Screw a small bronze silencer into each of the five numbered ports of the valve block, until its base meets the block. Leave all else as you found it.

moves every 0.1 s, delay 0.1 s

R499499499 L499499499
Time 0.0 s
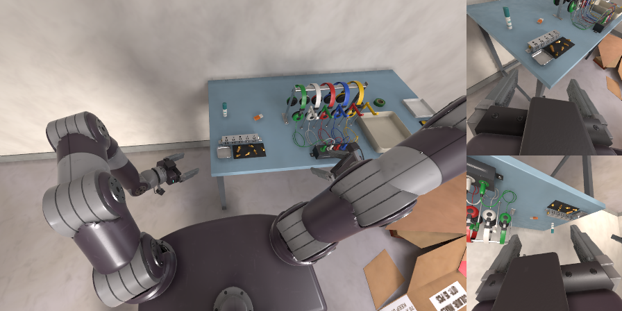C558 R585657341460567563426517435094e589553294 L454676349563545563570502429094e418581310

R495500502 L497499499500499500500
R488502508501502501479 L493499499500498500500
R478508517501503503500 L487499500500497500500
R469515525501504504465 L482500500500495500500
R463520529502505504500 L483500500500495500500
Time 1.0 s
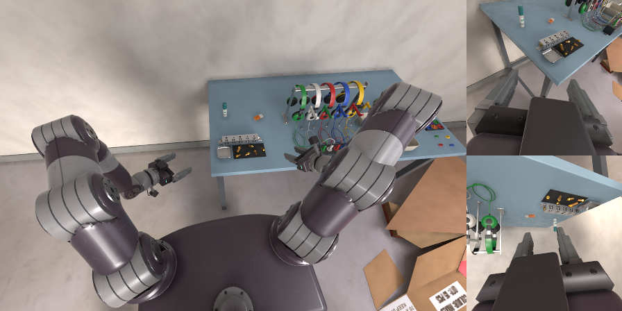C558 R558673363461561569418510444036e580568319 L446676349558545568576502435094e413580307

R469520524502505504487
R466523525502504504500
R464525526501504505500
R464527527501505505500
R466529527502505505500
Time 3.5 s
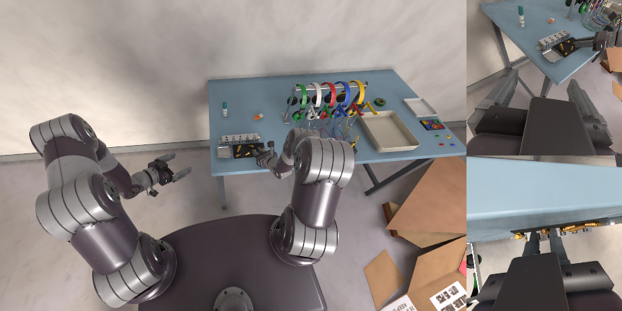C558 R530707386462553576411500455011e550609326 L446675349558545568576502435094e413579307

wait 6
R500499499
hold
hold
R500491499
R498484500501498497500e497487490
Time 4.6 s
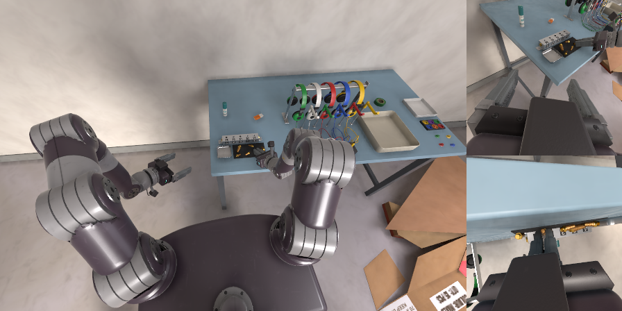C558 R530707386462553576411500455007e550608326 L446675349558545568576502435094e413579307

R493479502504490486500e493483485
R488479505508481475500e491481490 Le500500500
R485482507510475469500
R484488507511472468500
R483491508512471468500
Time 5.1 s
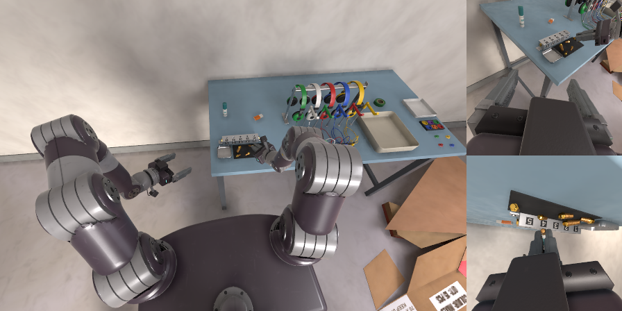C558 R526699388461557572428531437007e547601322 L446675349558545568576502435094e413580307

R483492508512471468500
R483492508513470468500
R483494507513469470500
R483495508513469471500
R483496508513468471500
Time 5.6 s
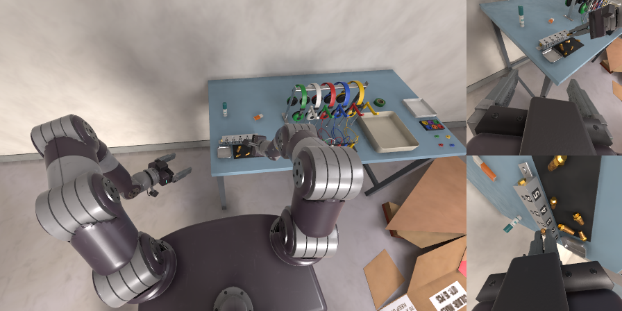C558 R516695393458565563506572430007e541598321 L446675349558545568576502435094e413580307

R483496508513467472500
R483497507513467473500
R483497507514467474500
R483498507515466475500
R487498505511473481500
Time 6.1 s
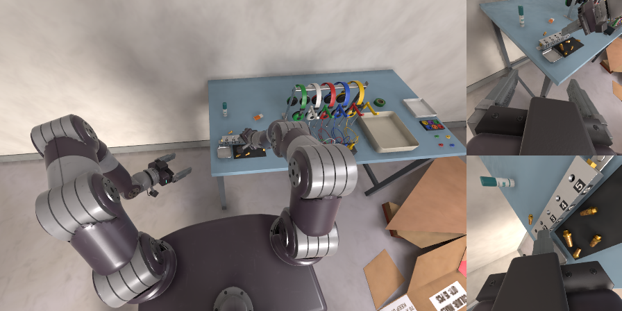C558 R507694397456571555568567468000e537598323 L446675349558545568576502435094e413580307

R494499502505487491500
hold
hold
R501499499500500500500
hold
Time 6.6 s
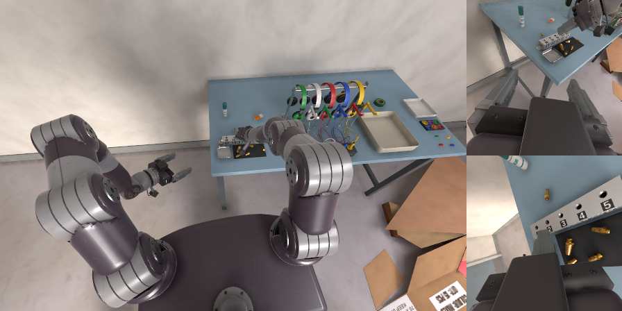C558 R504694399455573552583556493000e536598324 L446675349558545568576502435094e413580307

hold
R500497502503491495500
R499494505506481490510
R499495508508473486507
R499497510509468483500
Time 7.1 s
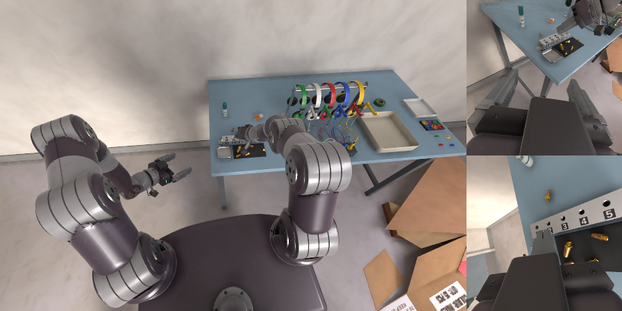C558 R504693400453574547587548512009e536598328 L446675349558545568576502435094e413580307

R499498511510466482504
R499498511511465481506
R499499511511466481500
R498499511511466480500
R498500511511466480500
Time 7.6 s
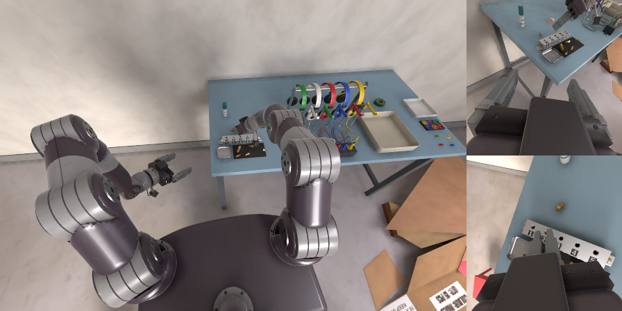C558 R503693406453582534574516565010e536599335 L446675349558545568576502435094e413580307

R499500511510467480505
R499501511510468479500
R499501511511469479500
R499501511511469479500
R498501511510469479505
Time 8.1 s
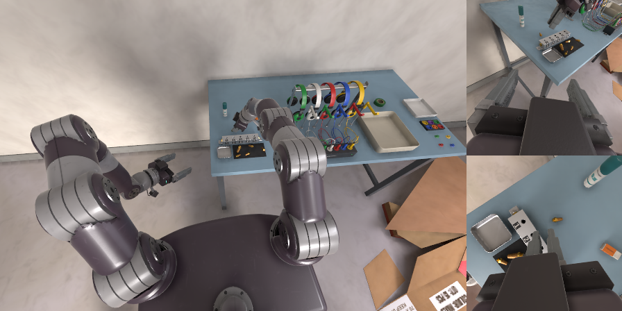C558 R502694412467591525523482596015e531603340 L446675349558545568576502435094e413580307

R499502511510470478500
R499503510510471478500
R499503510511472477500
R498503510511473477500
R498504510510473477500
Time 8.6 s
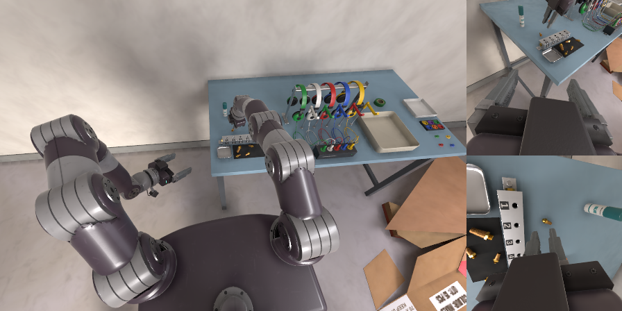C558 R501696419491595531454469583020e522609341 L446675349558545568576502435094e413580307

R498506510510474477500
R499508510510475477500
R498509510510477478500
R499511508509482482500
R499513505507488487500
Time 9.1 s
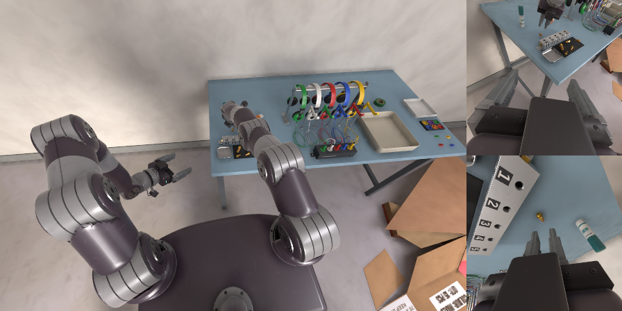C558 R500699424509588546415483551020e516616340 L446675349558545568576502435094e413580307

R500509501504494493500
hold
hold
hold
hold
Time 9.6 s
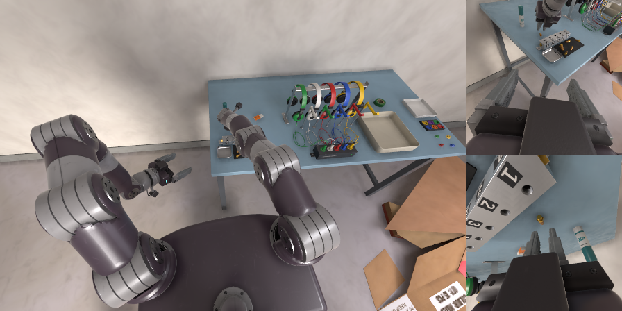C558 R500703426514584553408491539020e514621338 L446675349558545568576502435094e413580307

R501499499500500500500
R501503499500497498500
R501509498499493496500
R501513498498493496500
R501513499499496498500
R501510499
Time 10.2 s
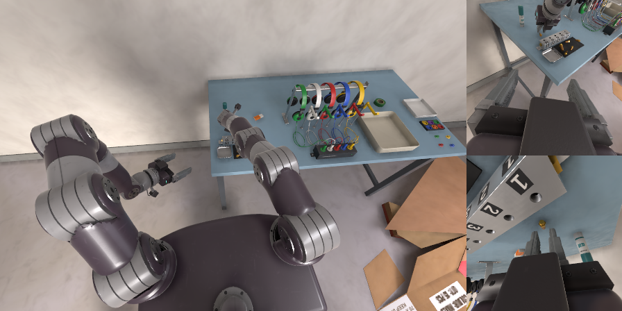C558 R500706426514584552406496533020e514624339 L446675349558545568576502435094e413580307

R501507499
R501504499
hold
hold
R501499499500500500486
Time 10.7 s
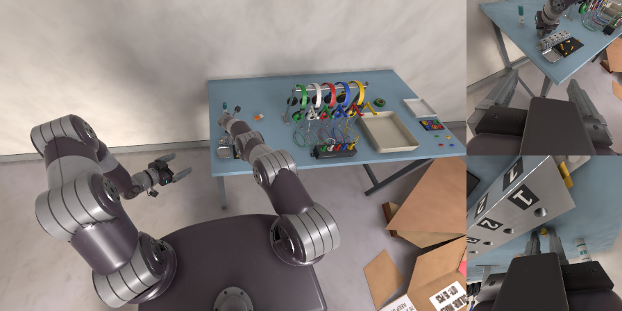C558 R500710426514584552405496532020e515628339 L446675349558545568576502435094e413580307

hold
hold
R501499498
hold
hold
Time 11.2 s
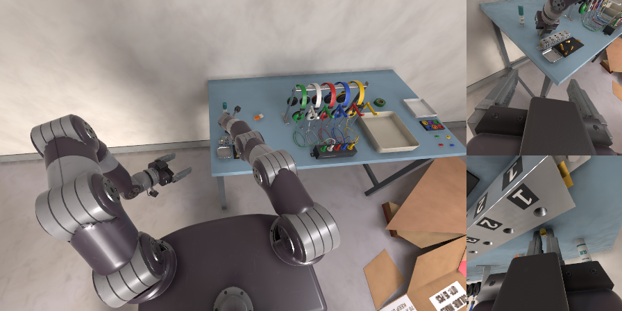C558 R500710426514584552405496532012e515628339 L446675349558545568576502435094e413580307

hold
R502492497500501500500
R504485494499503501500
R508480490498508502500
R514480484496513502500
R519483479495518502500
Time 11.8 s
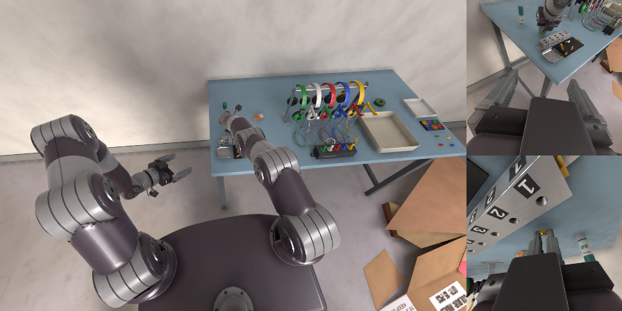C558 R501706424515585551407495537012e515622338 L446675349558545568576502435094e413580307

R522486476495522503500e504482496 Le500500500
R525489472496526502500
R526491470496528501500
R527495469496529500500
R528497468497530500500e503487501 Le500500499
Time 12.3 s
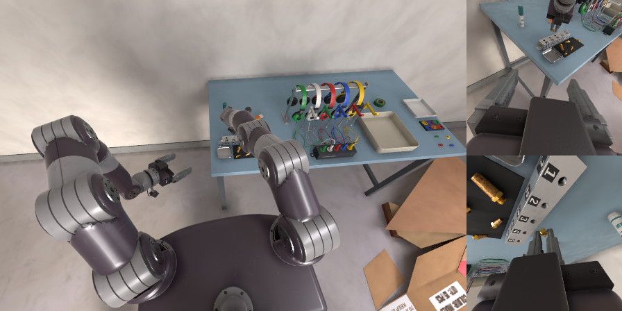C558 R514699411531589534432495574012e517610336 L446676349558545568576502435094e413580307

R528500467499530498500
R527502468499529497500
R526507468500528495500
R524509471501526495500
R521513475502522495500
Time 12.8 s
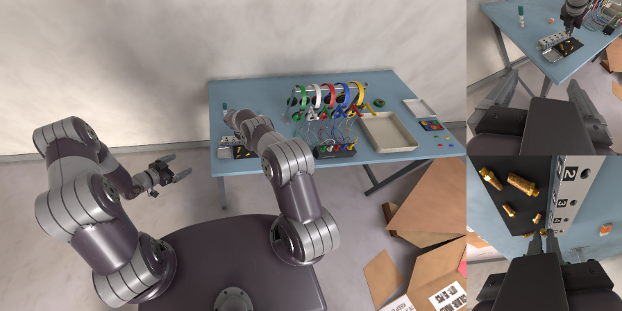C558 R527702395547587513477498597012e518609336 L446676349558545568576502435094e413581307

R517515480502518495500
R511517486501512496500e496504514 Le500500499
R506515493500506498500
R502509497
R501502498
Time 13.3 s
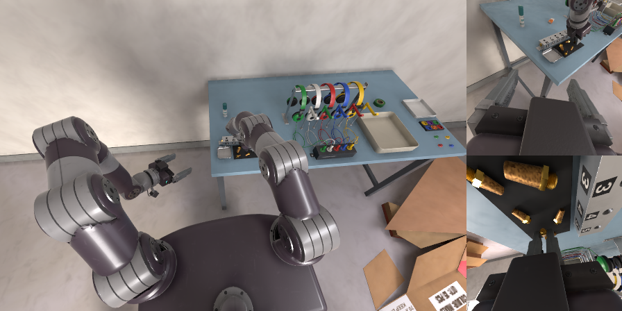C558 R533709388555584503500497600012e518611340 L446676349558545568576502435094e414581306

hold
hold
R500499500500500500511
hold
hold
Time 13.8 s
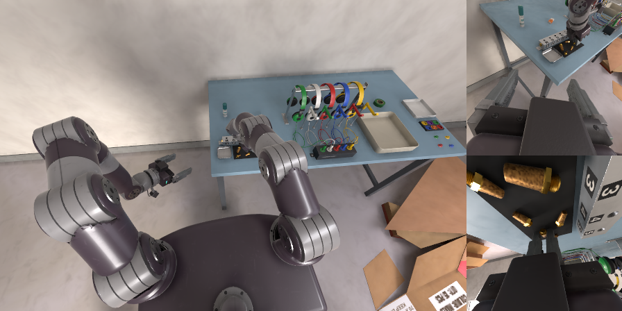C558 R533710388555584503500497600023e518611340 L446676349558545568576502435094e414581306

hold
R501498499500501501500
R501493499500503505500
R501488499501506511500
R501485499502509517500
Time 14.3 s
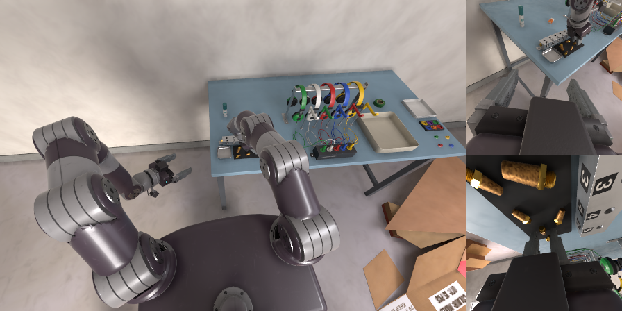C558 R533707388548588501505496600023e520607340 L446676349558545568576502435094e414581306

R501486498503511522500
R500487499506511523500
R500488499510511523500
R500489499514508521500
R500490499517505518500
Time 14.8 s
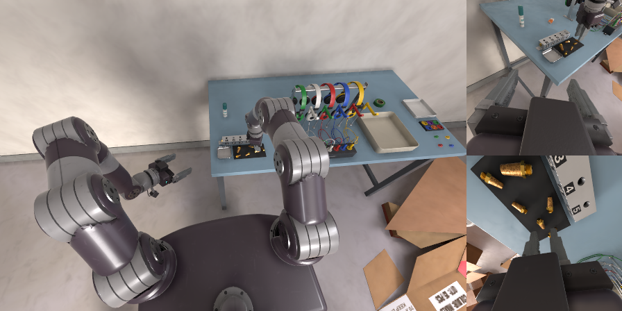C558 R533702387516599506524490597023e530593339 L446676349558545568576502435094e413581306

R500490499519502514500
R500491499520499510500
R501493499520496505500
R501494499518494501500
R499495499518492499500
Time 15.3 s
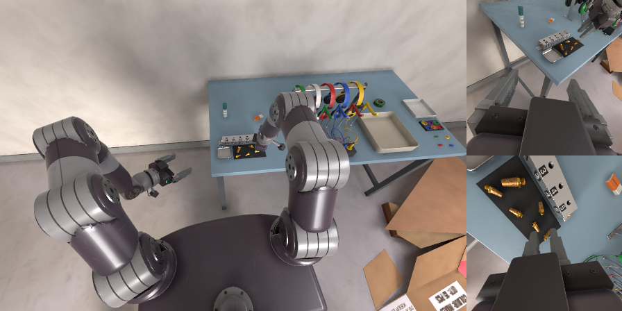C558 R533698388496591542525460588023e538582332 L446676349558545568576502435094e413581307

R499495499521490497500
R499495499523489494500
R499494499524488492500
R499496499524489490500
R500496499524490490500
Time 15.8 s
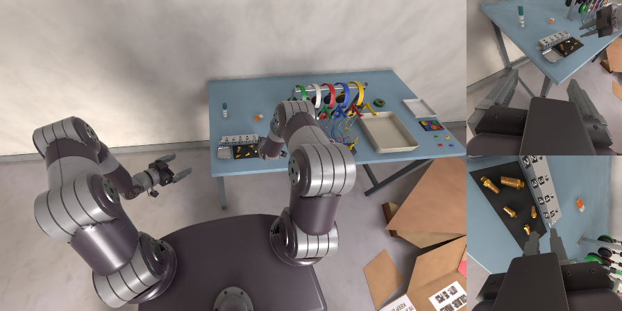C558 R533695388493571570506430571023e538586329 L446676349558545568576502435094e413581307

R500496499524489488500
R500497499524488486500
R499498499524487483500
R499498499523487481500
R499498499522486479500
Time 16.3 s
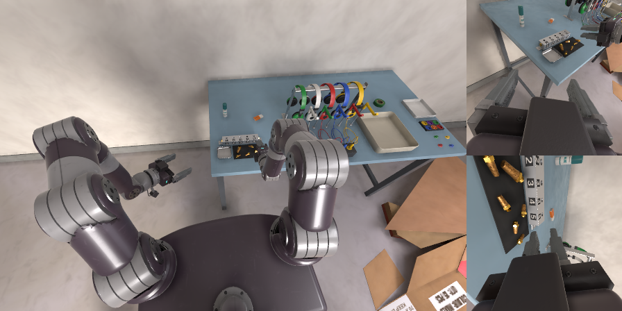C558 R532694388489538592473410535023e539601328 L446676349558545568576502435094e413581307

R500499499522485477500
R500500499521484475500
R500500499520484474500
R500500499519482472500
R500500499517481472500
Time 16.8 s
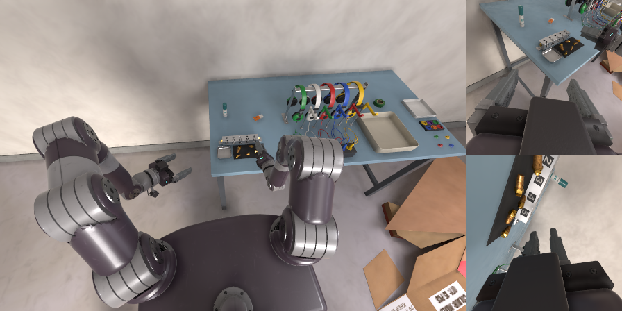C558 R532694387473511596433426490023e546617327 L446676349558545568576502435094e413581307

R500501500514480473500
R500502499511479473500
R500502499509478475500
R500502499507477477500
R500503499505477479500
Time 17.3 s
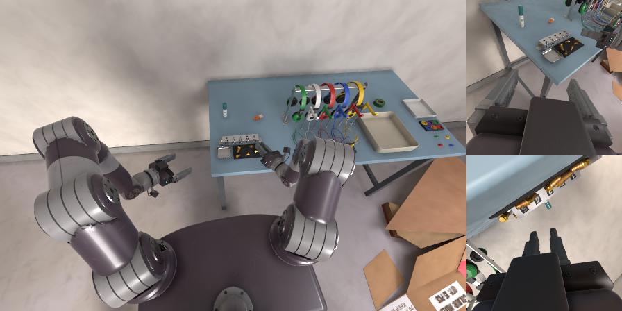C558 R531694387444509582420469448023e559622326 L446676349558545568576502435094e413581307

R501503500503477480500
R500503500501477482500
R500503500500476484500
R501503500500476485500
R501504500499476486500
